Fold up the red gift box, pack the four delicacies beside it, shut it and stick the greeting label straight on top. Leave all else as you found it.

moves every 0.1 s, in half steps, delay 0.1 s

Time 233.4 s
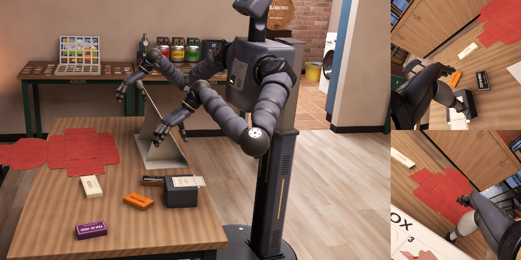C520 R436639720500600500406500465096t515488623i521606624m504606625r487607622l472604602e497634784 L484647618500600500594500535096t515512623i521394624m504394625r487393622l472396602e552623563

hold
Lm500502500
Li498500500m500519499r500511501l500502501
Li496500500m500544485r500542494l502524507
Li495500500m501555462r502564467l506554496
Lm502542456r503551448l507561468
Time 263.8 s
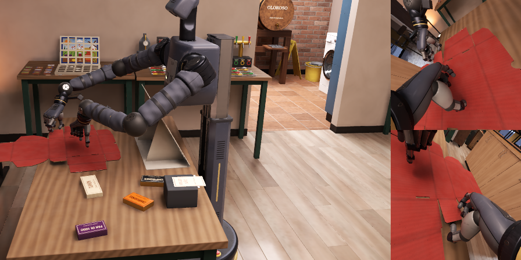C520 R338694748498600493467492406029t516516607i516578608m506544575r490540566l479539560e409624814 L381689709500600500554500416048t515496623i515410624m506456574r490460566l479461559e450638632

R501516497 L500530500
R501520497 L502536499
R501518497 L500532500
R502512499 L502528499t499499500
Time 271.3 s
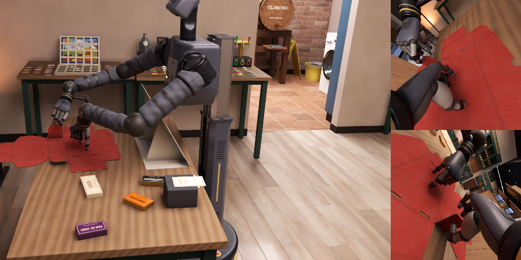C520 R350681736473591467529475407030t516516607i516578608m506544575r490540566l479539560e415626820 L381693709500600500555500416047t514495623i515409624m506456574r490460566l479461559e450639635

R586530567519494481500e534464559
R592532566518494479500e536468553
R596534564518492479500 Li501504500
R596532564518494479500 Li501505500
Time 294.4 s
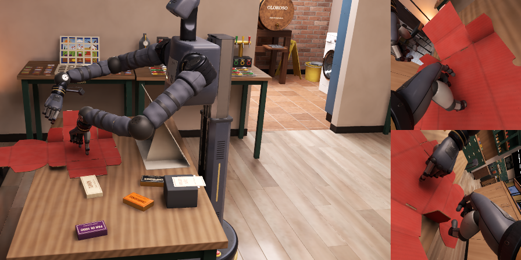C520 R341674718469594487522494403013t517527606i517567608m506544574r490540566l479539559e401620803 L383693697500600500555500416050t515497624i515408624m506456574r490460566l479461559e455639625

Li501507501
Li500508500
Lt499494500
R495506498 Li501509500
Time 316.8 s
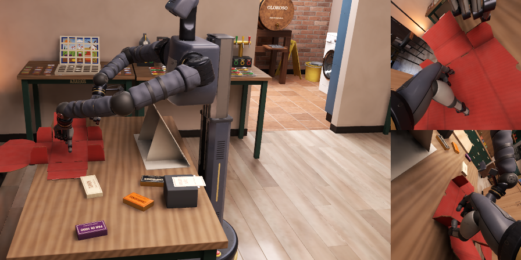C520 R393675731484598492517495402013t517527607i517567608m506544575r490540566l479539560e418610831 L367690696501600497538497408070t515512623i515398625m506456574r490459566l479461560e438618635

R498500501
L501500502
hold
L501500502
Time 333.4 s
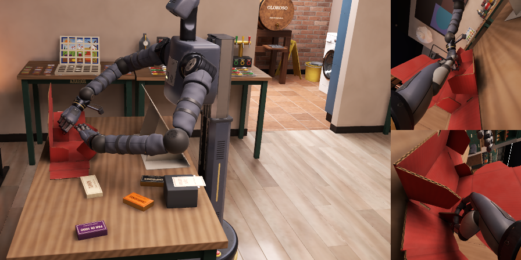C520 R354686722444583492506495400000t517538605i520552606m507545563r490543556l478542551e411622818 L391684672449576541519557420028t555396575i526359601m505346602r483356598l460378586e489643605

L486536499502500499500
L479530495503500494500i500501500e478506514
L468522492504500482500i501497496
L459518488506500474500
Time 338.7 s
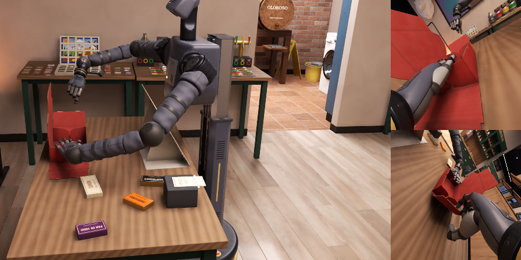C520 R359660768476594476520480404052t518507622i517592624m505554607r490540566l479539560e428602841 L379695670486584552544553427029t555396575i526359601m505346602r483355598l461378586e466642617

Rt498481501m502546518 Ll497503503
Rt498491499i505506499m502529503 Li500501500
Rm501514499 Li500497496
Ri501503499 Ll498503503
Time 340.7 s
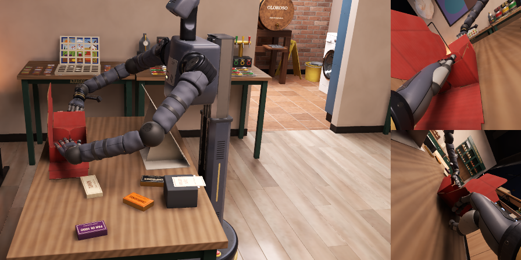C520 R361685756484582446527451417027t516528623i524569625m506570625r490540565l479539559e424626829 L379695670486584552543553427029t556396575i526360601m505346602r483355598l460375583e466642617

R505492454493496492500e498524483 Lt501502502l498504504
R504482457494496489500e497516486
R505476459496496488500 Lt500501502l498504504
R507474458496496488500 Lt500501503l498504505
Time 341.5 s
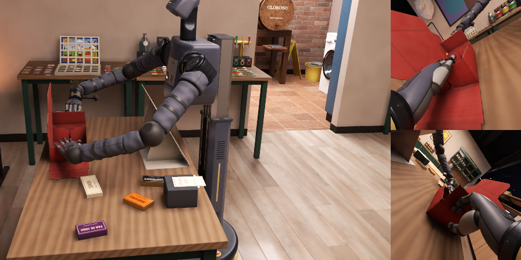C520 R365676737501579439523441423032t515523625i524570625m506571625r490540566l478539560e420630822 L379695670486584552543553427028t555396575i526360601m505346602r483355598l460378586e466642617

R506492456500496487500 Lt501501502
R506498456502496487500i500502500 Ll499503503
R505506459508496489500
R504514461514496492500i500505501e478492480
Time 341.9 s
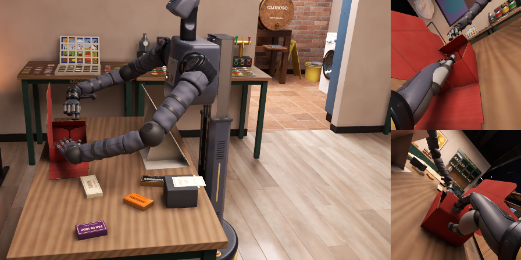C520 R367674729510580441520440423032t515523625i524568625m506571625r490540566l478539560e416632817 L379695670486584552544552427028t556396574i526360601m505346602r483355598l460378586e466642617

R504522469526498497500i500505501
R501524477533500503500i500503501
R500526484535500506500i500499500
R501526488536500508500
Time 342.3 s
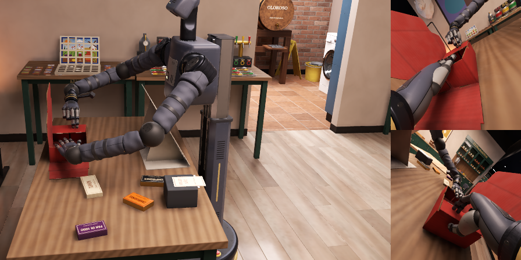C520 R368678725510591460522458412037t514521625i524573626m506571625r490540566l478539560e411627815 L379695670486584552544552427028t556396574i526360601m505346602r483356598l460378586e466642617

R500522491536500508500t501503500m500500501
R498520492536500508500 Ll499502503
R496518493534500509500t501504499
R497516495534500509500i500499500m500498500 Ll499502502
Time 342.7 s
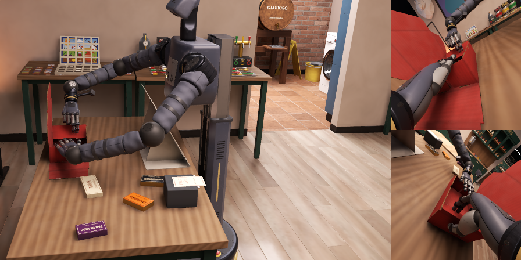C520 R368682724503599485524484404036t515521625i524571625m507572626r490540566l478539560e407622812 L379695670486584552543553427029t556396574i526360601m505346602r483356598l460376584e466642617

R499514494536500508500t501504499e476474477
R498512492536500508500e473472471 Lt499501502
R498510492534500509500e474474469
R497510495534500509500m499499500
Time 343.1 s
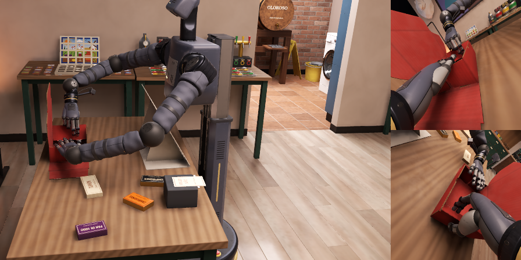C520 R368684724497599511524512404033t515523624i524571625m507571626r490540566l478539560e401616806 L379695670487584552544552427028t555396574i526360601m505346602r483355598l460377585e466642617

R497508495534502509500 Ll499503503
R497506495528502505500t500502500 Lt500502503
R496504497515500503500m500499500
Ll499503504
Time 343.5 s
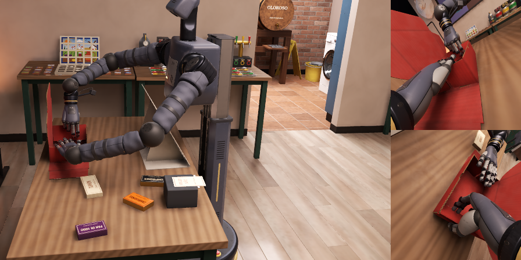C520 R368684724492595530522531408033t515523624i524570625m506571626r490540566l478539560e398614800 L379695669487584552544552427028t555396574i526359601m505346602r483355598l460378585e466642617

Lt499502503
Ll499503503
Lt501502503l499503503
Rt499501500 Lt503502502
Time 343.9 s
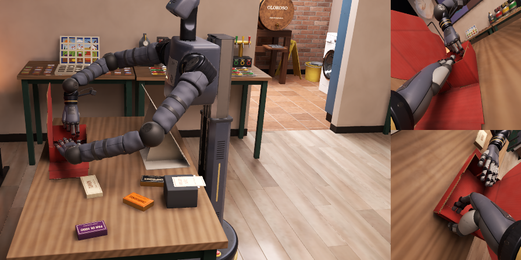C520 R368684724492595530522531408032t516524624i524570625m506571626r490540566l478539560e398614800 L379695669487584552544552427028t554396575i526359601m505346602r483356598l461378586e466642617

Rt499500500i500495500 Ll498502503
R496502502499500498500 Lt499501502
R497502504i500499500 Ll498503503
R498500505t501508499i500497499m500496499r500500499l501500499 Li500501500l498503503
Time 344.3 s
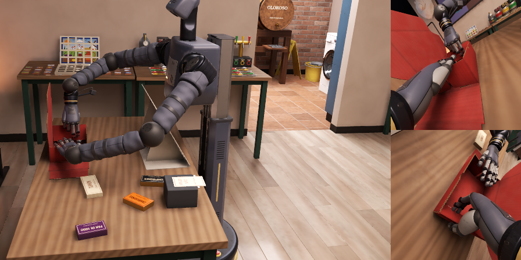C520 R368684724492595530522531407032t515523624i524569626m506571626r490540566l478539560e398614800 L379695669486584552543553427029t554396575i526359601m505346602r483356598l460375583e466642616

R497500506r500500498l501500498 Lt499500502i500497496l498504505
R497502506t501507499i500496499m500495499 L506530499t499500501l498505505
R496502505i499496499m500494498r500500498 Lt500500501l498504504
Rt500504499 Lt501501501
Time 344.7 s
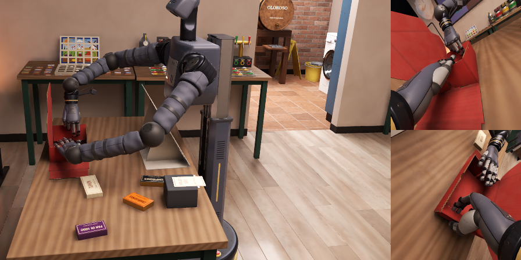C520 R369684725492595529522530407027t515528624i524568625m506570626r490540564l479539558e398614801 L379695669486584552543553427028t554395574i526359601m505346602r483356598l460377585e466642616

Rl500501499 Ll499503503
hold
Lt501502502i500501500
Li501497496l499503503
Lt501502503
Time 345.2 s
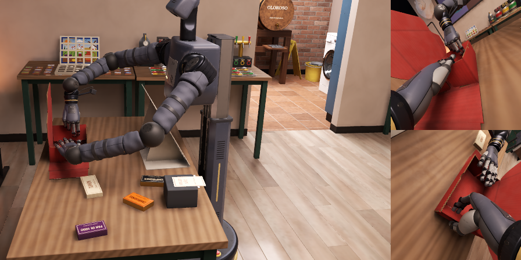C520 R369684725493595529522530407026t515528624i523568625m506570625r490540563l479540557e398614801 L379695669486584552544553427027t555395573i526361602m505346602r483355598l460377585e466642617

Lt500502503l499503503
hold
Lt501503503i500501500
Lt500502503i500497496
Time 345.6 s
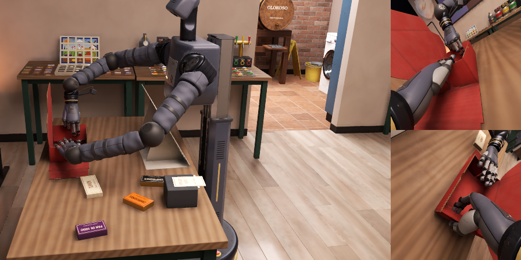C520 R369684725493595529522530407026t515528624i523568625m506570625r490540563l479540557e398614801 L379695669487584552544552427028t554395574i527359600m505346602r483356598l460378586e466642617

R496502505492500498500
R496502505478500494500r500501499 Lt502502503
R496502505468500492500 Lt501502503
R495504507463500490500t501505499i500496499l500500499 Lt499502503
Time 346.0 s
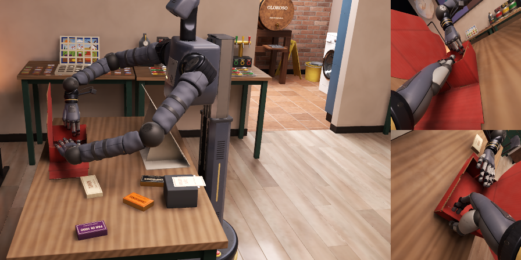C520 R369684725495598519523519405024t515529624i523567625m506568625r490541563l479540557e401616806 L379695669487584552544552427028t554396574i526359600m505346602r483355598l461378586e466642617

R496504505463500490500t501506499r500500498 Lt498501503i500501500
R495504503465500489500t501507498i500495499m500496499l500500498 Lt498501503i500497496
R495504503465500489500t501508498r499500497l500500498 Ll498502503
R496506502464500492500t501509498i499495499m500496499l500501498 Lt497501503
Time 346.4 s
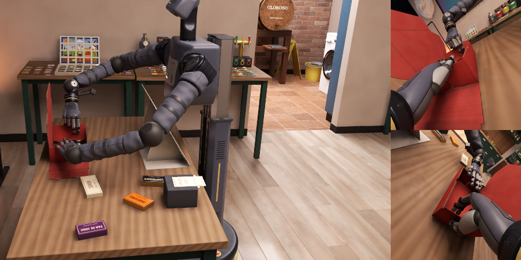C520 R368684726502600492524491403020t515530623i524565625m506565624r491541561l479540555e407621813 L379695670487584552544552427027t553395575i526360602m505346602r483355598l460378586e466642617

R497512499472500495500t501510497i499495499r500501497l500501498 Lt496501503
R498522496t501510497m500497499l500501498e505514497 Li500501500l499503503
R499530494501498497500t501510498r500501498l500501498 Lt497500502i501498497
R498534492507498501500t500509498m500497500r500501498l500501498 Li501497496
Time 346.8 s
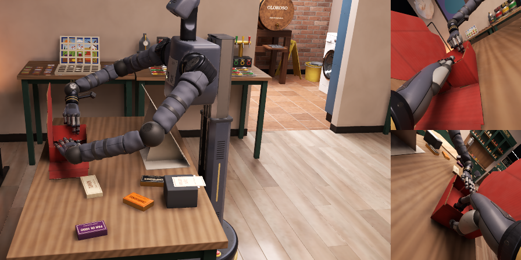C520 R368684726505597476523475406018t515531623i523564625m506564624r490542558l478541553e409624814 L379695670486584552544552427027t550395575i526361602m505346602r483356598l459377585e466642617

R499540494512500501500t501509498 Lt499500501l500503503
R500544496511500499500
R500552496512500496500m500497499 Lt500501501
R501560497512500496500 Ll500503504
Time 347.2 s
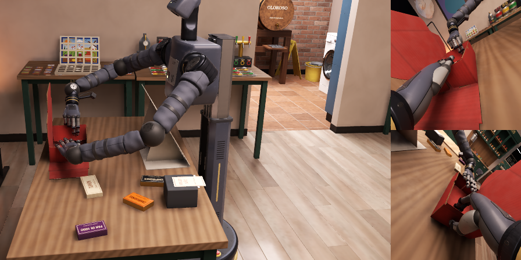C520 R368685726502598481524481405019t516529623i523563624m506563624r490543554l478542551e408623813 L380695670487584552544552427027t549394575i527360601m505346602r483356598l459378586e466642617

R500562500512498496500 Ll501503504
Lt500501502l501502503
R501560502
Rr499501504 Lt500500501
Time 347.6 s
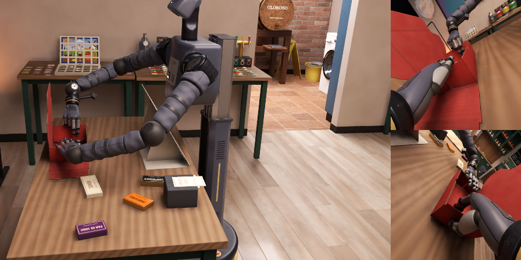C520 R368686725498599485525486404019t517528624i523562624m506562623r491542552l478542551e407623812 L380695669486584552544552427027t549394575i527360601m505346602r483355598l459377585e466642617

hold
hold
R500550504509500488500t500522493i499493498m500494498r500500505l501499501 Lt501501501l501503503
R500542504513502491500t501529489i499490496m499491496 Lt502502501
R500534504515502490500t502530489i499489496 Lt502502501l501503504
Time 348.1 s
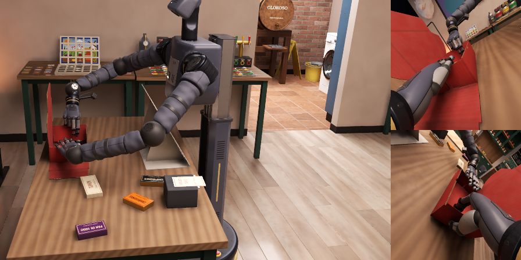C520 R368686725498599488525489404017t517529624i523561624m506561623r490542552l478541551e406622812 L380695669486584552544552427027t550394574i527359601m505346602r483355598l460377585e466642617

R499524503516500491500t502531488i499489496m499490496 Lt503502501
R501514502515500494500t503531487i498488496m500489495 Lt502502502
R502506499515500494500t503532486i498486496m500488495 Lt501501502l500503504
R503504496516500496500t503532486i498484495m500486494
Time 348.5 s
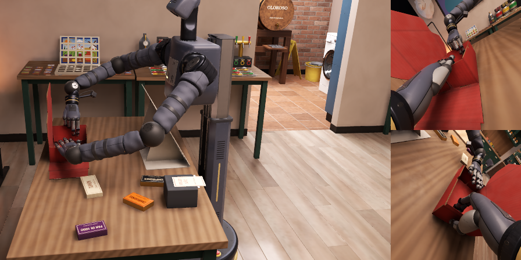C520 R368686726497600498524499403013t516533623i523561624m506561623r490543553l478541552e405619811 L379695669486584552544553427028t552395574i527359601m505346602r483355598l461375583e466642617

R502504495518500499500t504533485i498483494m499485494 Lt499501502l499504504
R502504495521500500500t504535483i498483493m499484493e480480476 Ll498505505
R500504496519500501500 Li500501500l498506506
R498504496512500501500t504536482i498484493 Lt499500501i500497496l497506506
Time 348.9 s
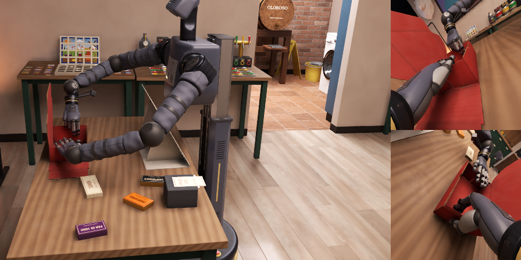C520 R368686726497599511524512404010t516534624i523558624m505559623r490543556l478541552e401616807 L379695669485584552543553427028t552396575i527359601m505346602r483355598l462375583e466642616

Rt504537481i497484493m500485493l500501499 Lt500500501l497506506
Ll497505504
Lt499500500l498505505
Lt497499500l498504503
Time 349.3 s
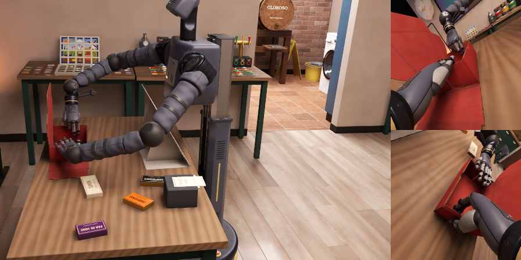C520 R368686726496599514524515404009t516534624i521558624m506558623r490543557l478542551e401616806 L379695670485584552542553427028t552396575i526359601m505346602r483356598l460377585e466642616

R496502497 Ll498504503
Lt497499500i500501500l498504503
Li500497496l498503502
Lt499500500l499503501
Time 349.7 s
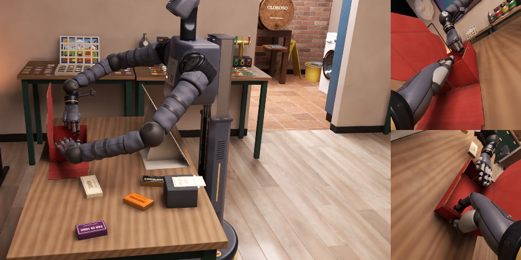C520 R368686726496599514524515404009t516534624i521558624m506558623r490543556l478542551e401616806 L379695670484584552542553427026t550395575i526361602m505346602r483356598l460377585e466642616

R497500495 Ll499502500
Ll499502500
Lt500501502i500501500l499502500
Li501497496l499501500
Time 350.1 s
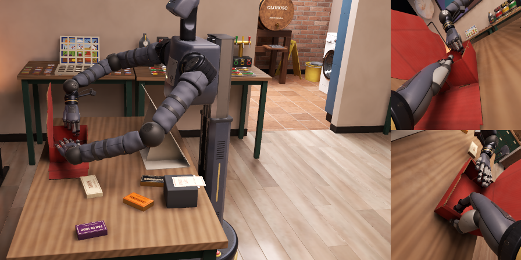C520 R368686726496599515524515404009t516534624i521557624m506558623r490543556l478542551e401616806 L379696670487584552544552427026t549393572i526359600m505346602r483355598l460378584e466642617

Lt499501503l499500500
Lt499502504l499500501
R496502497t504536482i500485494r499501499 Ll500501501
R496504500486500496500t503529487i500489496m499489495 L504522498t498502504
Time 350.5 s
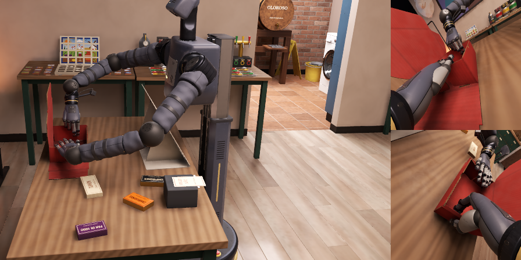C520 R368686726496599515524515404009t516534624i521557624m506558623r490543556l478542551e401616806 L379696670488584553545552427026t550393572i527359600m505346602r483356598l459378584e466642617

R495508503473500492500t501522492i500493498m499492497 L504520498t498502504i500501500l500501502
R496512502477500494500t500517494i499495499m499495498 L504520498t498502505i500497496
R496520502t500515495i500497499m499497498 Li500497496l500501502
R496528502498502496500t500514496i500498499m500499499
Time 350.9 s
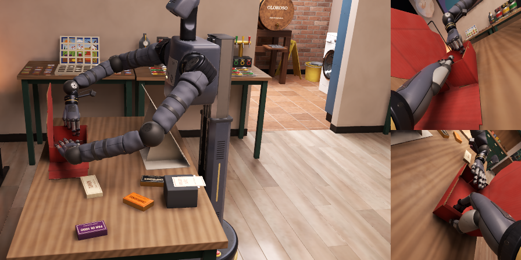C520 R368686726499600501525501403010t517532624i523558625m506557624r489544556l478542551e404619810 L380695669488584552545552427026t549394575i526360602m505346602r483355598l460378585e466641617

R496534502t499512496i500499499 Lt500502503
R497540504t499512496 Ll500502503
R496544505t499512497m500501500 Lt501502502l500501502
R497548506t499512497
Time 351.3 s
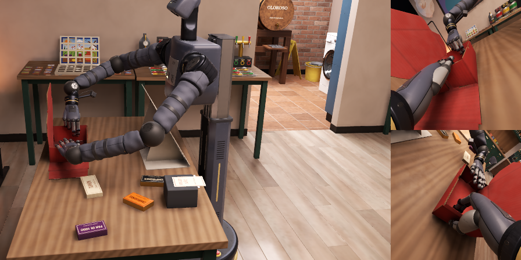C520 R368687725498600500525501403013t517529625i523557624m506557623r489543554l478542551e404619809 L380695669488584552545552427027t548395575i526360601m505346602r483355598l460378586e466641617

R498552508r500500502 Ll500502503
Rt499513497 Lt502501501l500502503
Ll501501502
hold
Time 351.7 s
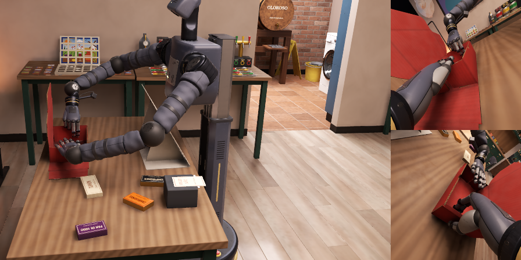C520 R368688725496600500525501403015t516527625i523557624m506558623r490543552l478542551e404620809 L380695669487584552544552427027t548395575i526360601m505346602r483355598l460377585e466641617

Ri500500501 Lt501500501
Ll500502502
Rt500514497 Lt501501501
R497546511m500500501 Lt499501501l500502503
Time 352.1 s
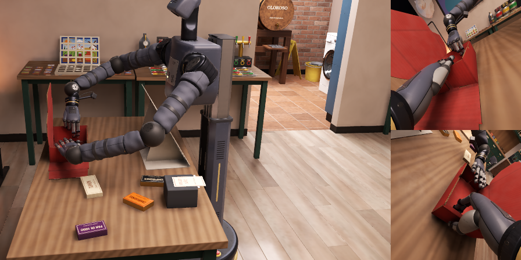C520 R368688725496600500525501403016t516527625i523558625m506558623r490543552l478542551e404620809 L380695669487584552544552427027t551394575i526360601m505346602r483355598l460377584e466642617

R497552511
R498560513i500500499 Lt504502501
R498560513 Lt506502501l501504505
R499558514 Ll501505505
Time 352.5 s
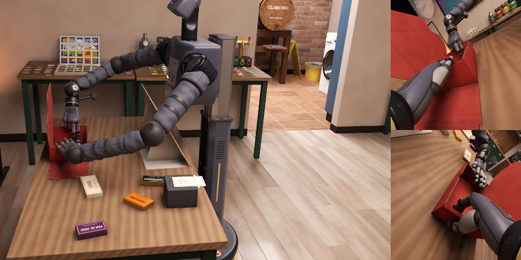C520 R368689724495600500525502403018t516525626i523558624m506558624r490542551l478542551e404620808 L380695669486584552544552427027t550395575i526360601m505346602r483355598l460375583e466641617

Lt503502500l500505505
Lt502502500l500503503
Lt503502501l500502502
hold
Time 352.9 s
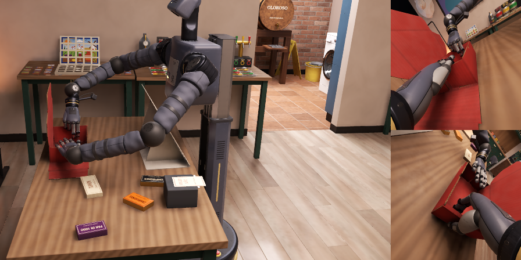C520 R368689724495600501525502403018t516525626i524558624m506558624r490542550l478542551e404620808 L380695669487584552544552427027t551395574i526359601m505346602r483355598l460378586e466641617

hold
R500558516 Lt502502502l500501502
R500562516
Lt501501502
Lt500501501l500502503
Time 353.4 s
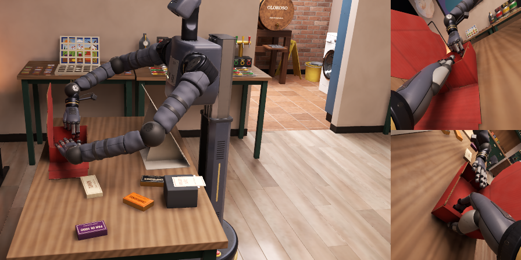C520 R368689724494600501525502403019t516525626i524558624m506558624r490542550l478542551e404620808 L380695669487584552544552427028t552395575i526359601m505346602r483355598l460377585e466641617

Ll500502502
Ll500503503
Li500501500l500505506
Lt501500500i500497496l500504504
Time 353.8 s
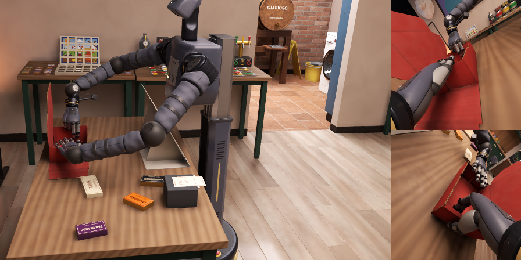C520 R368689724494600501525502403019t516525626i524558624m506558624r490542550l478542551e404620808 L380695669486584552544553427028t551396575i526360601m505346602r483355598l460376585e466641617

Rt500518496i499498500m500499499 Ll500506506
R500548516t501530491i499493498m500494497r500500508l501499502 Ll500503503
R500534516497502486500t503542482i498486495m499488494 Lt499500500l500502502
R499518514495502487500t504547478i497484493m499486493r500501507l501500501 Lt499500500l500502501
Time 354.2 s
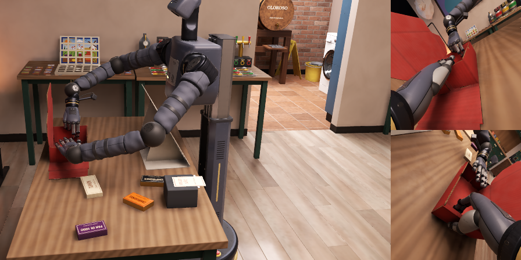C520 R368689724495600501525503403013t516526626i523554623m506554622r490542551l478541552e404620808 L380694669485584552543553427028t551395575i526359601m505346602r483355598l460377586e466642616

R499506514t505547477i497486494m499488494l500500499 Ll500502501
R499498510r499501504 Lt501500500i500501500l499502501
R499490507500504491500i498487494m501489494l500500499 Li501497496l499503501
R499492503506504494500t505543478i499487493e491482496 Ll498503501
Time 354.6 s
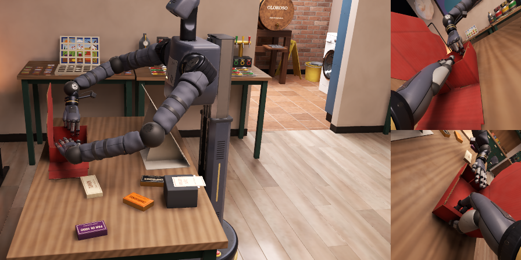C520 R368687726497600503525503403004t515532625i521551622m503550621r490544556l478541551e404619809 L379695669485584552543553427026t552395574i526361603m505346602r483355598l461376585e467642616

R496496497512504498500m502491494e486482487 Lt499500501l498505503
R498500496518504499500t505540479 Ll498503501
R500502496521502500500i496489494m499490494 Li500501500l499501500
R501504497513502500500 Li500497496
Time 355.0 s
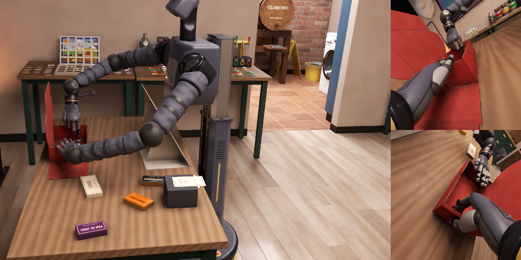C520 R368686726495599516524516404003t517533624i524551622m507551621r490544555l478541551e401616806 L380695669487584552544552427026t552394572i527360601m505346602r483356598l460380586e466642616

R499504498506500499500 Lt499502503l500500501
R497504499502500499500 Lt499502504l500499500
Ll500501502
R497502499
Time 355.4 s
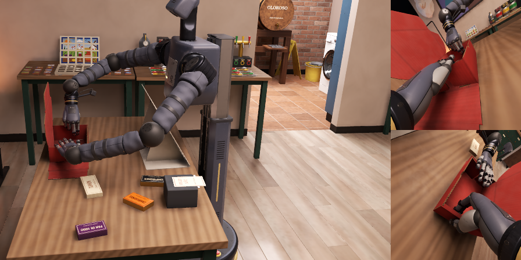C520 R368686726495598517523518404003t516533624i521551622m506552621r490544555l478541551e400615805 L379695669488584553545552427027t552395574i526359600m505346602r483356598l460378584e466642616

Lt498501503i500501500
Li500497496
Ll500502503
Lt498502503
R499504498
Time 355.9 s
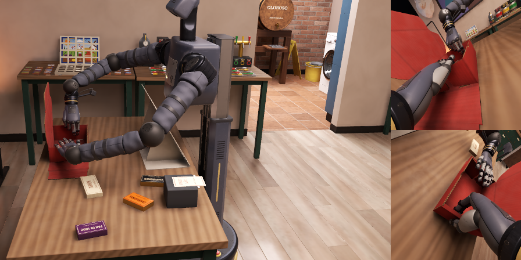C520 R368686726495598517524518405003t516533624i521551622m506552621r490544555l478541551e400615805 L379695669487584552544552427027t552395574i526359601m505346602r483355598l460378585e466642616

Li500501500l500501503
Lt501501503i501498497l500502503
Lt503502503i501497496l499502503
Lt500501502l499503503
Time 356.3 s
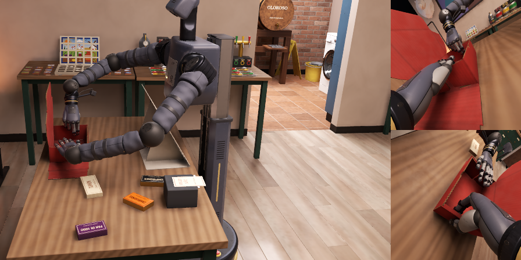C520 R368686726495598517524518404003t516533624i521551622m506552621r489544555l478541551e400615805 L379695669487584552544552427027t552396575i526361602m505346602r483355598l461377585e466642616

hold
R498504501494500497500t504539480i499488494m499488493 Lt497500501l499502502
R499504503476500493500 Lt496500501l498502502
R497508504468500492500
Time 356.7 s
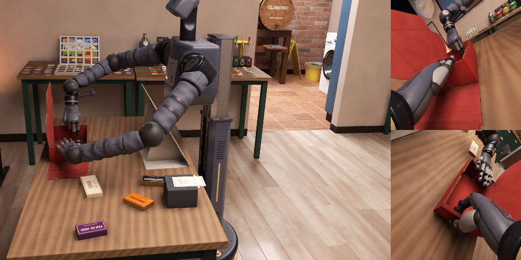C520 R369687726498600510525510404003t515532625i520551622m505550620r489544556l478541551e402617808 L379695669487584552544552427027t551395574i527360601m505346602r483355598l461377585e466642616

R493512504481502494500m500491495 Lt498500502
R493520504t505542478i501490495
R493530504m501494497
R493536504t504543478i500492496m502495497
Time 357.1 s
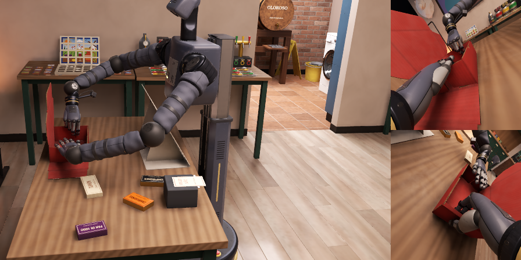C520 R369687725497600503526503403003t516530625i522549621m503548620r490544556l478541551e403619809 L380695669487584552544552427027t550394575i527360601m505346602r483355598l459377585e466642617

R494542506t504543477i499492496m502495497 Lt501501501
R494546506496504493500
Rm500494497 Lt502502501l501502503
Rt504544478
